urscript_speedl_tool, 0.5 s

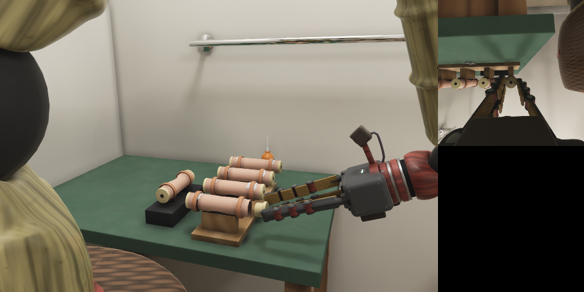R 91 267 586, -87 36 33, -36 1 -93, 27. Camera 336, -1 26 97, 100 2 0

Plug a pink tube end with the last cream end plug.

speedl(in_tool([-0.010, 0.000, 0.024, 0.00, 0.00, 0.00]), a=5)
rq_move(221)
